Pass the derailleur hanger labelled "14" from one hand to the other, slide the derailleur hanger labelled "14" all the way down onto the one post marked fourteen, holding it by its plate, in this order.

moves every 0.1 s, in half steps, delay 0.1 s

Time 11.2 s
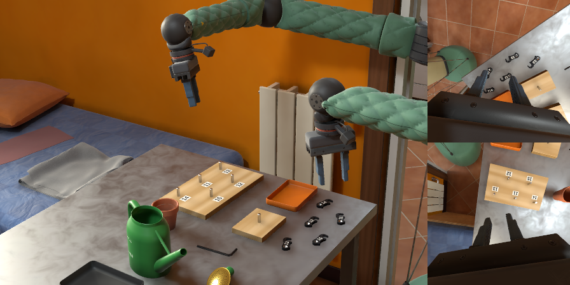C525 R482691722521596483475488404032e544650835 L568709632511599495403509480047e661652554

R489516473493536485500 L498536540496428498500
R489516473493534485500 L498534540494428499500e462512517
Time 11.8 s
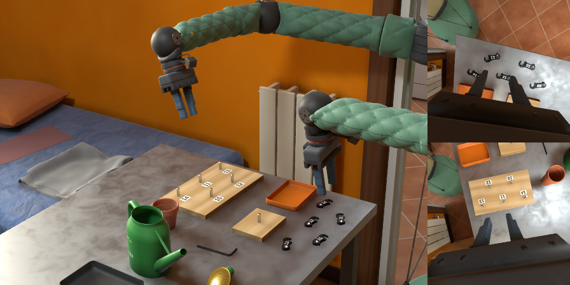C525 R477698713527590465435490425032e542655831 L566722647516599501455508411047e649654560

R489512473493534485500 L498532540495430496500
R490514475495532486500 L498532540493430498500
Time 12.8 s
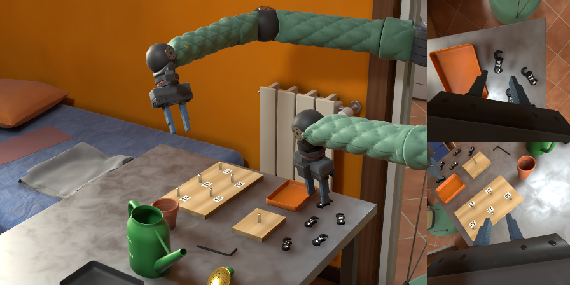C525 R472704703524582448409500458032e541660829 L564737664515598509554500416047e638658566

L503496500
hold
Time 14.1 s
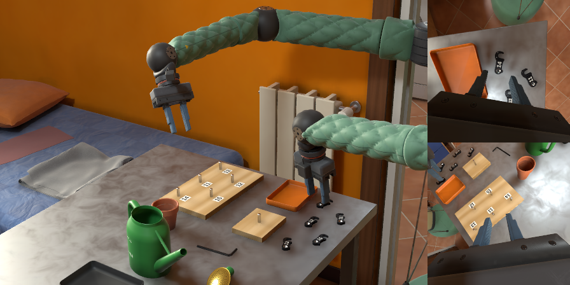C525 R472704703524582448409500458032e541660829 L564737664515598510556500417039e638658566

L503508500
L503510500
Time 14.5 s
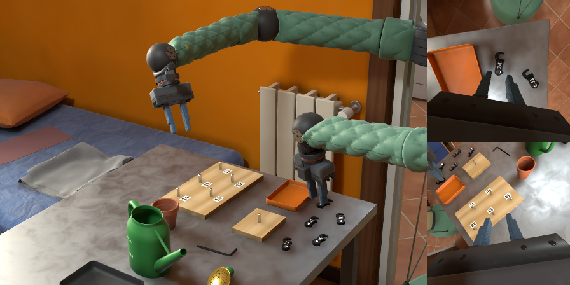C525 R472704703524582448409500458032e541660829 L564740664515598510555500416031e638660566

L503508500
L503510498
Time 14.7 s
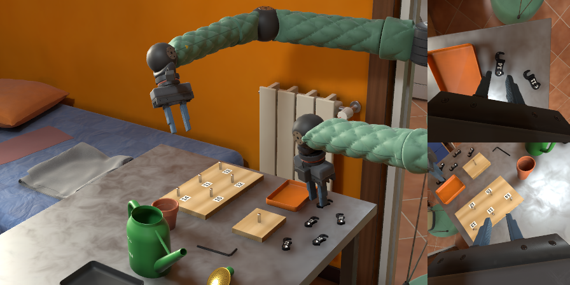C525 R472704703524582448409500458032e541660829 L564740664514599509554500416031e638660566

L502510499
L502508499
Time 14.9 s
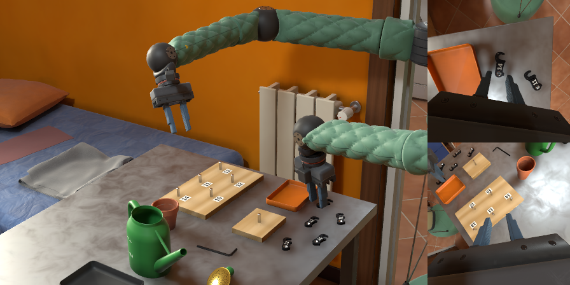C525 R472704703524582448409500458032e541660829 L564742664514599509554500416031e638661566

L503508500
L504508499
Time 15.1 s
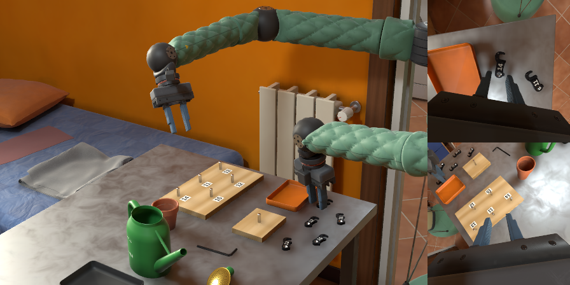C525 R472704703524582448409500458032e541660829 L564743664514599509554500416031e638661566

L503508500
L502506499
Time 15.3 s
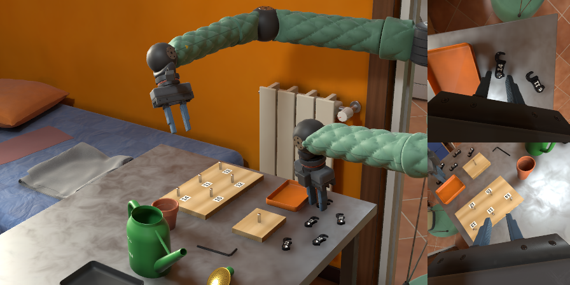C525 R472704703524582448409500458032e541660829 L564744664514599509554500416031e638662566

L502498499
hold
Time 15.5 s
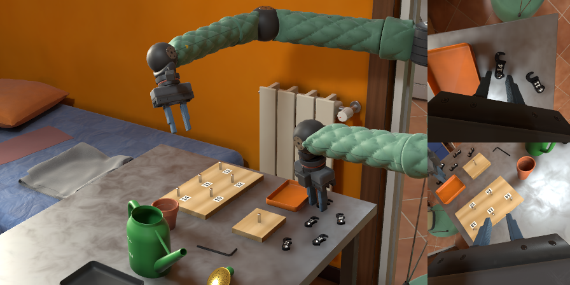C525 R473704703524582448409500458032e541660829 L564744664514599509554500416031e637662566

hold
hold
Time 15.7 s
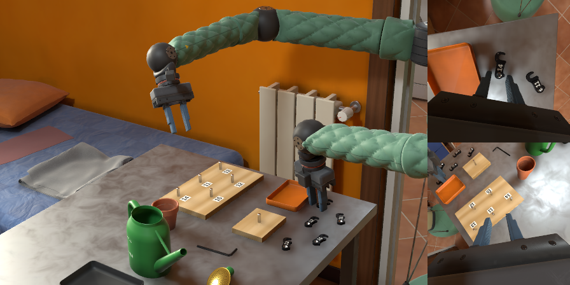C525 R472704703524582448409500458032e541660829 L564744664514599509554500416031e637662566

hold
hold
hold
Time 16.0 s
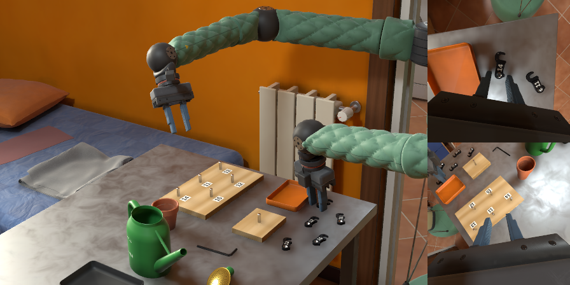C525 R472704703524582448409500458032e541660829 L564744664514599509554500416031e637662566

L502496499500498500469
hold
hold
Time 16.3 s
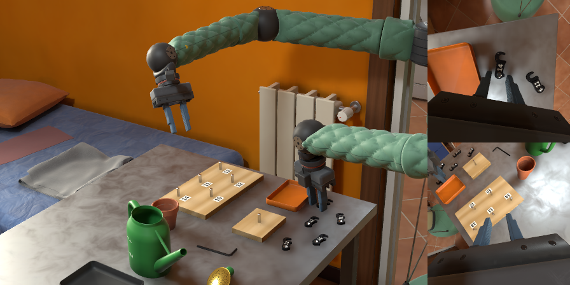C525 R472704703524582448409500458032e541660829 L564744664514599509555500416027e637662566

hold
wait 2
R505498494 L503480500
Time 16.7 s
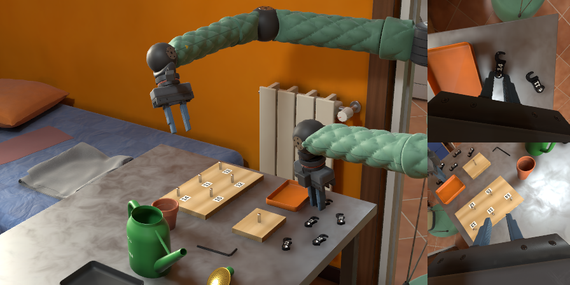C525 R472704703524582448409500458032e541660829 L564744664514599509555500416019e637662566

R507502489 L502460499
R509504485 L497436500500498500500
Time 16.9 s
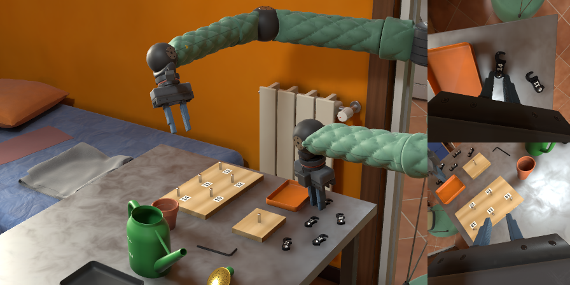C525 R472704703524582448409500458032e541660829 L564743664514599509555500416019e638662566

R509504483 L488424501500492500500
R510504480 L458432507500478500500
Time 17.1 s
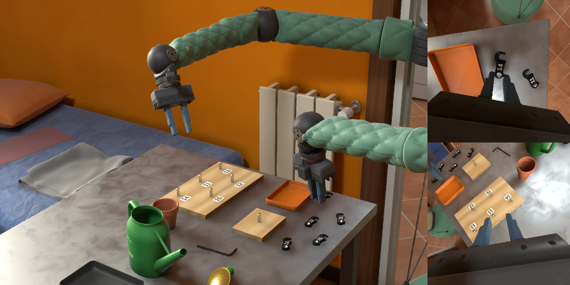C525 R473705701524582448409500458032e541661829 L564736664514599509555500417019e638659566

R510506477 L426448509502464499500e460484531
R510508474 L407470511502456499500e451492538
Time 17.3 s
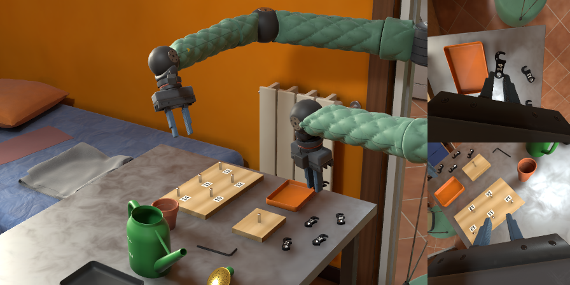C525 R474705699524582448409500458032e541661827 L560729665513599510562500421019e637655567

R514508472 L403484512500452500500e444496546
R515508471 L401490513498450501500
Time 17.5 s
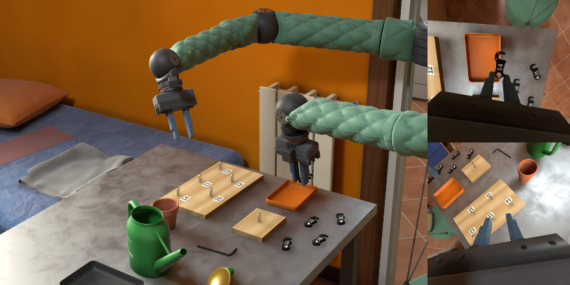C525 R475707697524582448409500458032e540661826 L549725666512598513574500432019e632653571

R515508471 L401488513500448503500
R515508471 L401488513500448503500
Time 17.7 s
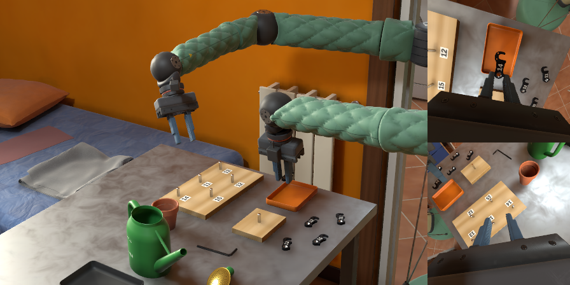C525 R476708693524582448409500458032e540662824 L539725668510598515585499447019e627652576

R514508472 L403490512500450503500
R512506473 L400490512500450503500
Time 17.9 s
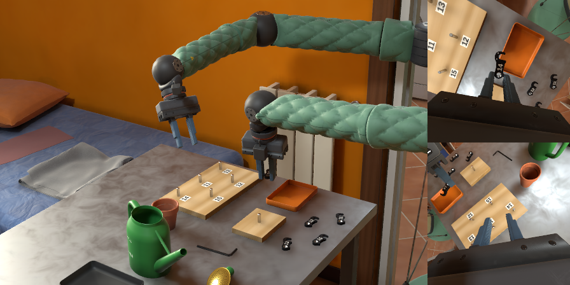C525 R478710690524582448409500458032e539663821 L525723669506598517595499469019e619652583

R510506477 L400490512500450503500
R510504480 L400490512498448501500
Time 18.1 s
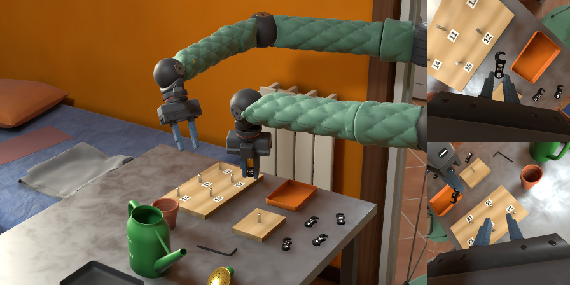C525 R478711687524582448409500458032e539663820 L514722671503598517599500487019e614652589

R511504481 L400490512498450501500
R511502484 L409492510500454503500
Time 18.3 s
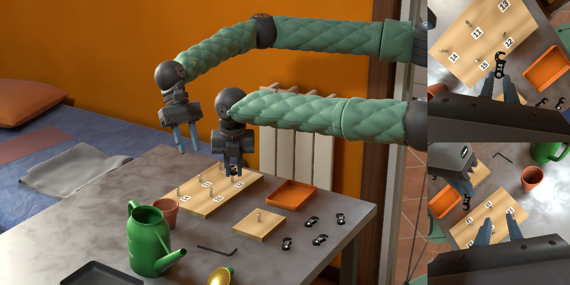C525 R479712685524582448409500458032e538663819 L505722672500599517600499502019e611651593

R509502485e496504475 L421492508500460503500
R507500489e494504472 L441492505500468503500
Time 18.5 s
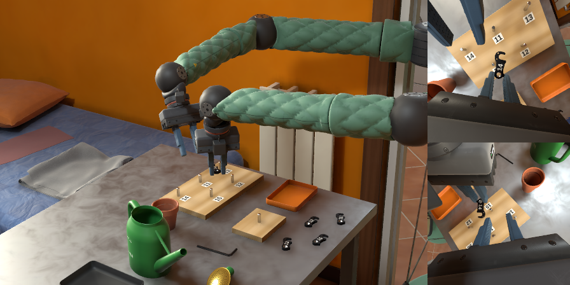C525 R480712684524582448409500458032e538664818 L495721673497599517598499520019e606651599

R507498492 L460494503500478503500
L482496499501488502500
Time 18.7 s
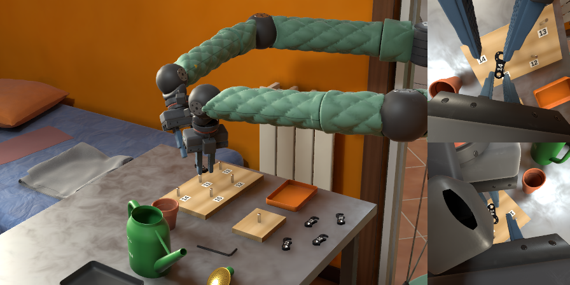C525 R480713683524582448409500458032e538662817 L487720674495599516595500532019e602651604

R503496498 L497496500500496500500
hold
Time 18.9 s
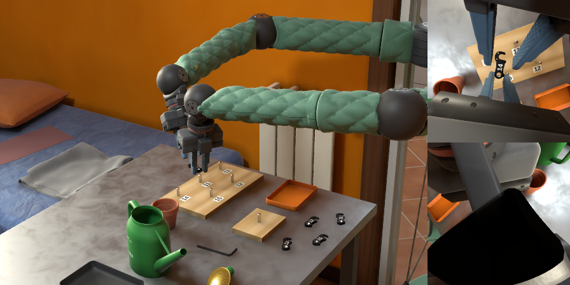C525 R480713682524582448409500458032e538663817 L485720674494598516593500537019e601652606

hold
R505504494
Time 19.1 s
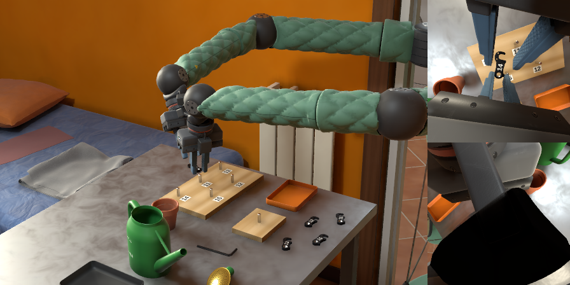C525 R481713682524582448409500458032e538663817 L485720674494599516593500537019e601652606

R507512489
R509518485 L502498499
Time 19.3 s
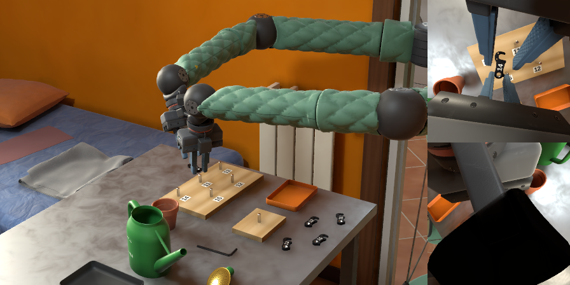C525 R481714682524582448409500458032e538663817 L485720674494599516593500537019e601652606

R511520484
R510518487 L503496500
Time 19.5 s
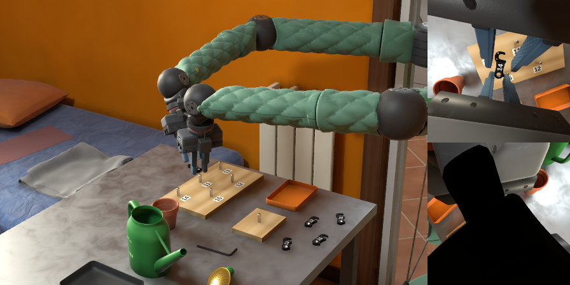C525 R481716680524582448409500458032e538664816 L485720674494599516593500537019e601652606

R508510491
R504502495
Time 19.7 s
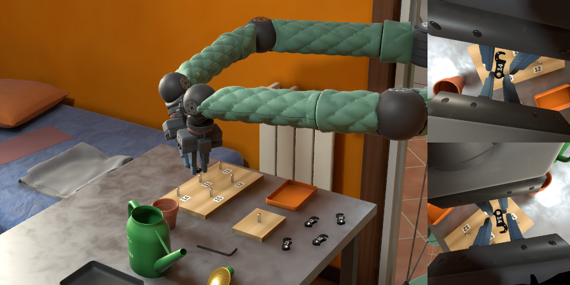C525 R482718679524582448409500458032e538665815 L484720674494599516593500537019e601652607

R503498498
hold
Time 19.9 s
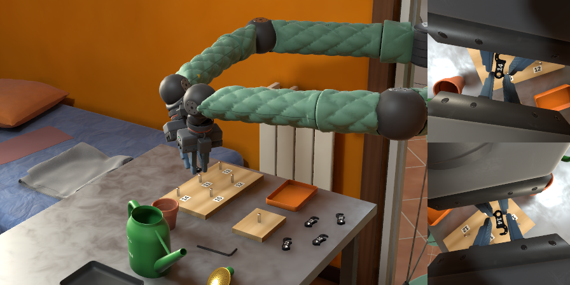C525 R482719678524582448409500458032e537666814 L484720674494599516593500537019e601652607

R504496499500500500468
hold
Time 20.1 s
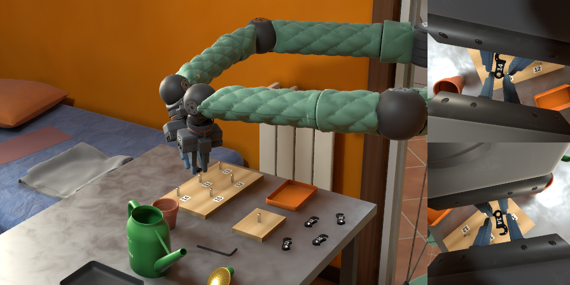C525 R482719678524582448409500458032e537666814 L485720674494599516593500537019e601652607

R502496499
R502496499
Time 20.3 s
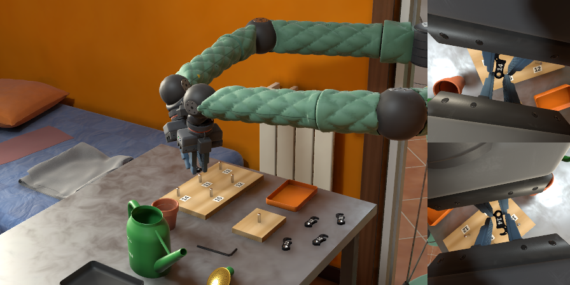C525 R482719678524582448409500458016e537666814 L485720674494599516593500537019e601652607

hold
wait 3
L502496499500500500521
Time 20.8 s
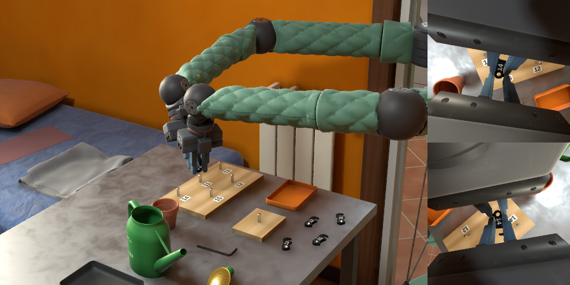C525 R482719678524582448409500458016e537666814 L485720674494599516593500537019e601652606

hold
R504496499500500500500
hold
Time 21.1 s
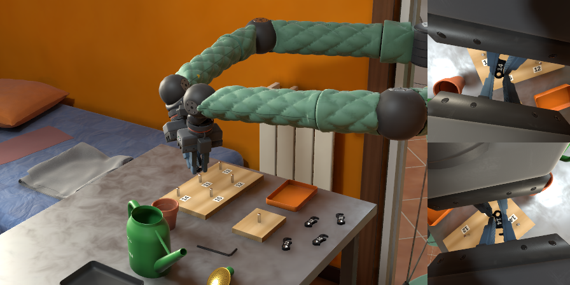C525 R482719678524582448409500459016e537666814 L485720674494599516593500537023e601652607

L504498499
hold
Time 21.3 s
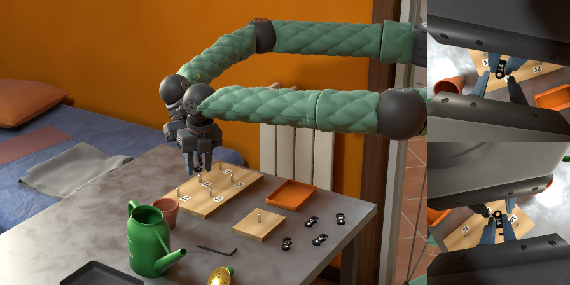C525 R482719678524582448409500458016e537666814 L484720674494599516593500537040e601652607

hold
hold
L511492481
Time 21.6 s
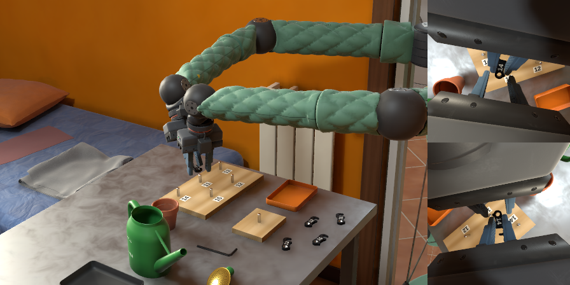C525 R482719678524582448409500459016e537666814 L485720674494599516593500537040e601652607

L518488461
L525480440e518498474
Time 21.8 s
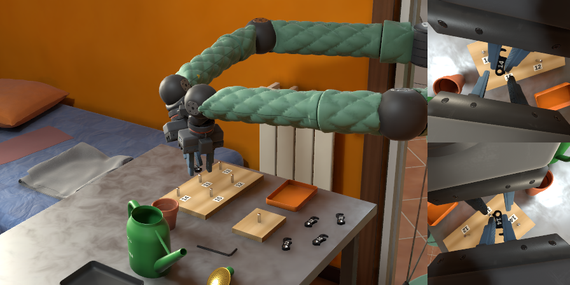C525 R482719678524582448409500458016e537666814 L486720671494599516593500537040e602651605

R502498499 L530472431e523494467
R493500508 L529466430
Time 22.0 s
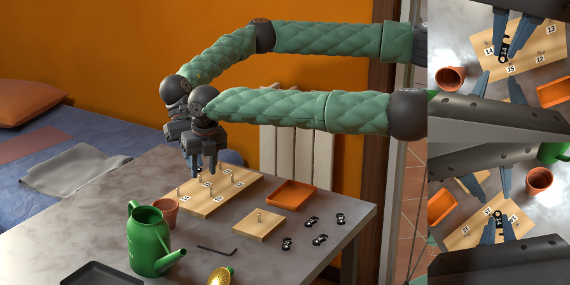C525 R482719678524582448409500459016e537666814 L488718664494599516593500537040e605650601

R484506515 L528468435
R474514525 L522474447
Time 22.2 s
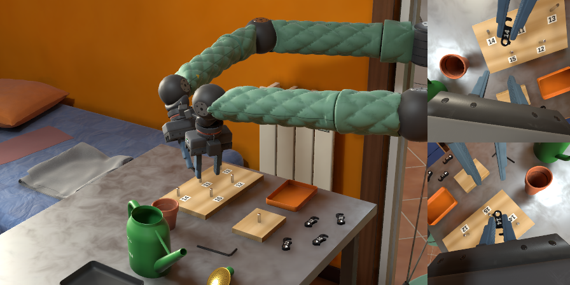C525 R481719679524582448409500459016e537666815 L491715657494599516593500537040e609648596

R468522527 L517480464
R478530520 L511490481
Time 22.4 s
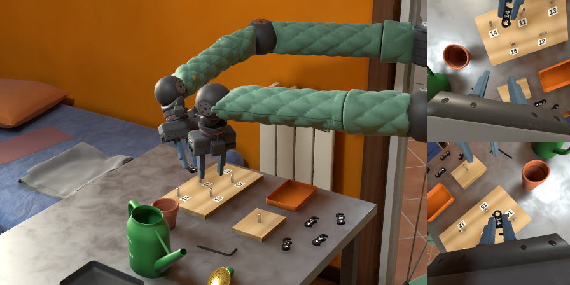C525 R478722682524582448409500459016e538667815 L493712652494599516593500537040e612647592

R489536511
R498528504
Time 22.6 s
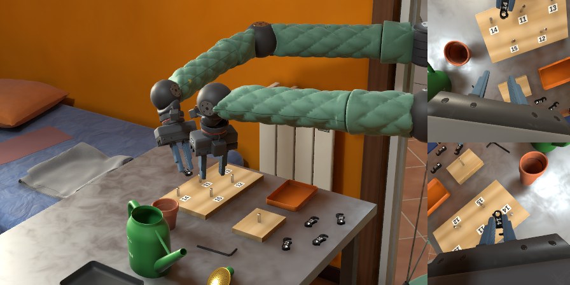C525 R475726684524582448409500458016e538669815 L494712651494599516593500537040e614646590

R503518500
R504508499
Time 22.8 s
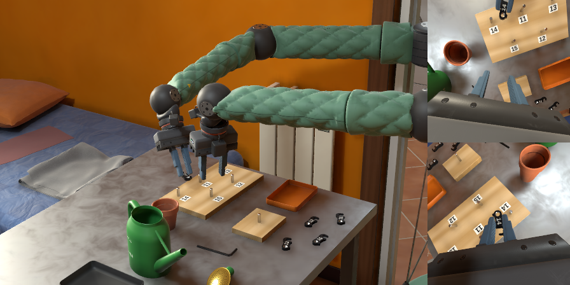C525 R475729684524582448409500458016e537672815 L494712651494599516593500537040e614646590

L503496498
hold
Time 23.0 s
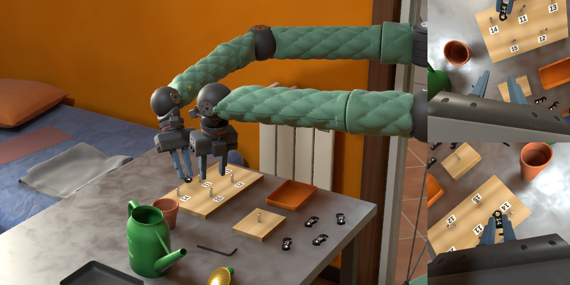C525 R475730684524582448409500459016e537672815 L494712650494599516593500537040e614646590

R502496499
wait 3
R492496493
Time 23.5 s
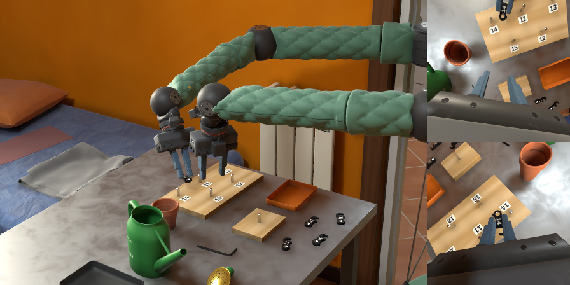C525 R475730684524582448409500459016e537672815 L494712650494599516593500537040e614646590

R482498486
R477500480
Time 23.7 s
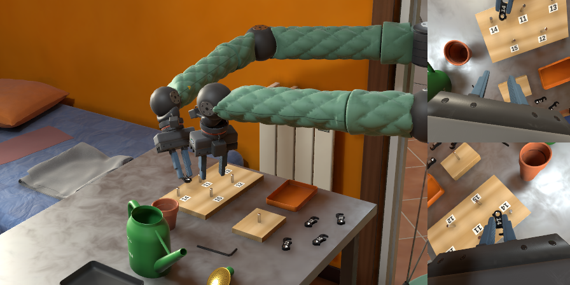C525 R474730684524582448409500459016e537672814 L494712650494599516593500537040e614646590

R477500483
R484502489
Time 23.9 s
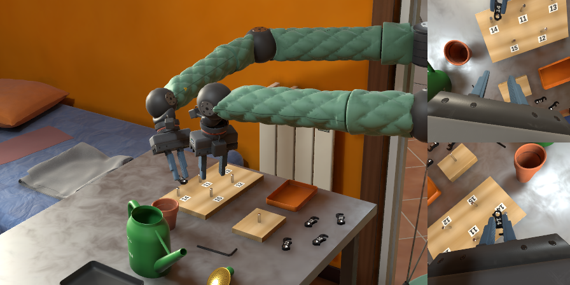C525 R471730682524582448409500458016e537673811 L494712650494599516593500537040e614646590

R492504493
hold
